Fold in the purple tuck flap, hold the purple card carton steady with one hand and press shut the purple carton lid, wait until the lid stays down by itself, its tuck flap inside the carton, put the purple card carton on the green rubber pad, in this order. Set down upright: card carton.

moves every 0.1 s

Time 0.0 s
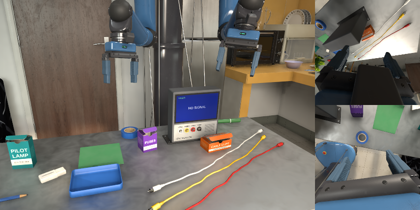C519 R468547444498599483422488439094e487512528 L561536431478593471592509461094e581508524

hold
B500498500
B499493500
B499486500
B498479500
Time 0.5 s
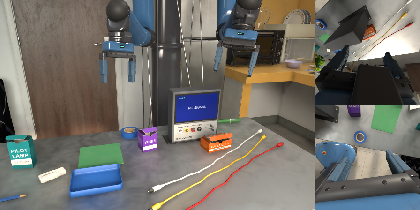C519 R465547443498599483422488439094e484512527 L558536430478593471592509461094e578508523

B497472501
B497466501
B497460501
B496456500
B495453501
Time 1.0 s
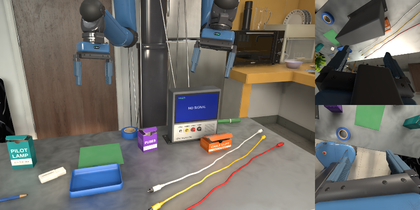C519 R444547436498599483422488439094e465512522 L537536424478593471592509461094e559508517

R499500500 B496451501
B496449501
B495448500
B495448501
B495449501
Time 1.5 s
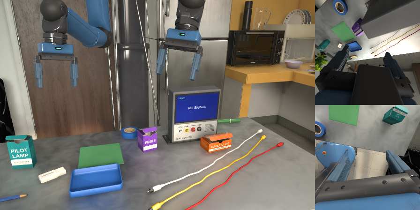C519 R417547428498599483422488439094e438512514 L510536416479593471592509462094e532508509

B496451501
B496454500
B496458501
B497464501
B497469500
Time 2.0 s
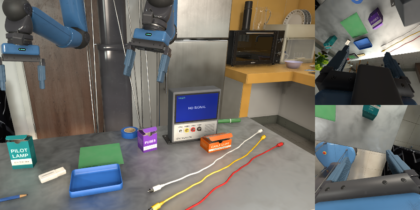C519 R395547421499599483422488438094e415512506 L488536409479593471592509462094e509508503

B498475500
B498481501
B499489500
B499495500
hold
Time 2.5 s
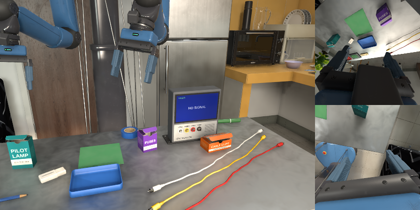C519 R388547419499599483422488438094e406512504 L481536408479593471592509462094e500508500

hold
hold
hold
hold
R504501499501498499460 L499502501499503498480
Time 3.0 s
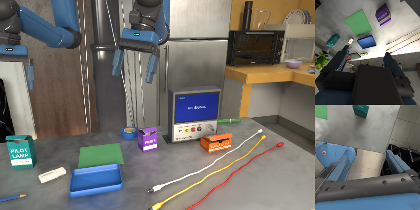C519 R389547419499599483422488438094e406512504 L482536408479593471592509462094e500508500

R512501499502496498460 L500504503497506496500
R522502498503493497460 L501508505494511493500
R531503496505489495460 L502512507492516490500
R537504495505487494472 L501515508492519487500
R539504495505486493500 L500515508492520486500
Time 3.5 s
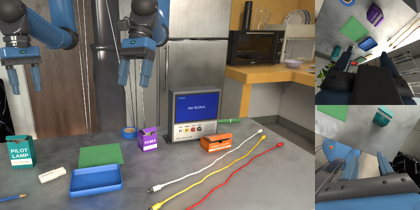C519 R404549417508599492435499424048e404512500 L482542411487592464577487438074e500510507

R540504495505486492500 L500515508491521485500
R541504494505486492500 L500516509492521484500
R541503495505485492500 L500516510493520484500
R540503495504485491500 L500515509493520484500
R541503495504486490500 L501515509494520483500
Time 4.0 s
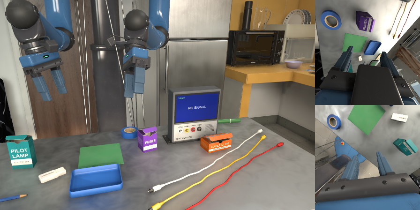C519 R426551414524597505459515410048e403513490 L482551416498589454539458418074e500512519

R541503494503486490500 L501516509495520482500
R540503494503486490500 L500516509495520482500
R540503495502487490500 L500515509496519482500
R541503494502487489500 L500515509497519481500
R540503494502487489500 L501515509497518481500
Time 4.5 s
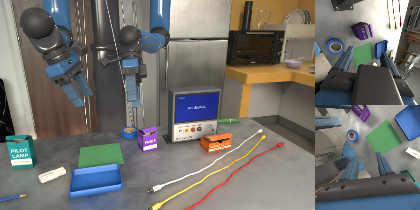C519 R449553412538591518487525404048e406512478 L482559421511583446490447416074e502513527

R540503494501487489500 L501515509498518481500
R540503494500487488500 L500516509498518480500
R540502494500488488500 L500515509499518480500
R540502494500488488500 L500515510500517480500
R540502494500488487500 L501515509500516479500
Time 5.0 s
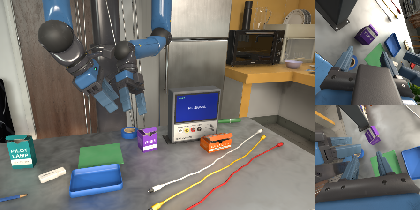C519 R471555409550581530516526405048e412509467 L483568426522576439444458428074e504513533

R540502494500489487500 L501515509500516479500
R539504495499490487500 L501515506501516479500
R537505497499490487500 L503515502502515478500
R530508503498490487500 L506515495503514479500
R522511507498491487500 L507515489503512482500
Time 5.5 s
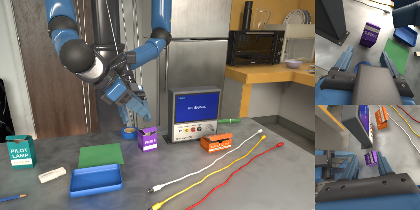C519 R490558409561568541540518410048e419505456 L485577426533567433415490448074e504513532

R514511508499494491500 L506511489502508487500
R508506505499497495500 L504506493501505492500
R503503502499499497500 L502503497500502496500
hold
R500500500500500500500 L500499500500500500500
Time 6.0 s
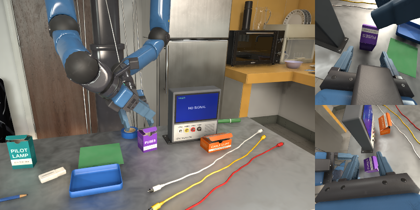C519 R493561410564564543545514412048e421504454 L486579423535564432411500454074e502513528

hold
R500499500
hold
R499500500 L500500500
R499502501 L503504496
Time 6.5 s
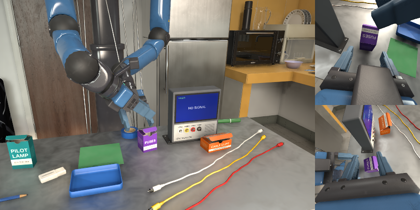C519 R493561410564564543545514412048e421504454 L486580423535564432411500454074e502513528

R500504501 L505508491
R500507500 L507512487
R500508499 L508514484
R500509500 L508514485
R500508500 L507511487
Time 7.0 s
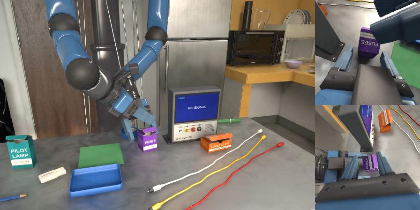C519 R493565411564563543545514412048e421503453 L490587415535564432411500454074e499512521

R500507500 L505509491
R500505501 L503506494
R500502501
L500500499
hold
L500500500500500500497
hold
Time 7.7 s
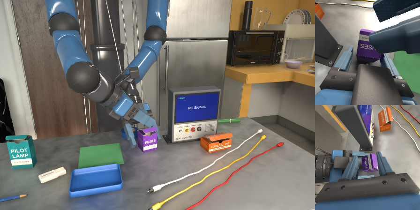C519 R493567411564564543545514412048e422503453 L492589413535564432411500454074e497512517

hold
hold
L500499500500500500497
hold
L500500501500500500497
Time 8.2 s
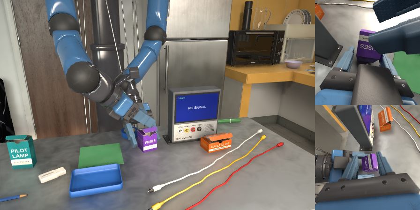C519 R493567411564564543545514412048e422503453 L492589413535564432411500454066e497512517

hold
L500500500500500500497
hold
L500500500500500500497
hold
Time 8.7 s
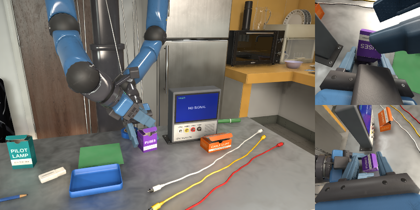C519 R493567411564564543545514412048e422503453 L492589413535564432411500454060e497512517

L500499500500500500497
hold
L500500500500500500497
hold
L500500500500500500497
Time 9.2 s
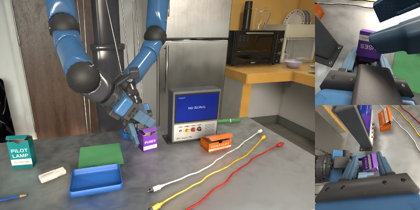C519 R493567411564564543545514412048e422503453 L492589413535564432411500454051e497512517

hold
L500499501500500500497
hold
L500500500
L500500500500500500497
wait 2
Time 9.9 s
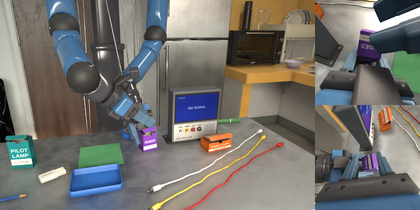C519 R493567411564564543545514412048e422503453 L492589413535564432411500454050e497512517

R500505500
R501511500
R501512500
R500511500
R500509501
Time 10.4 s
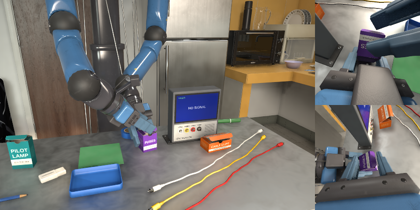C519 R493573411564563543545514412048e423501450 L492589413535564432411500454050e497512517

R500505501
R500502500
hold
hold
R500500500500500500497
hold
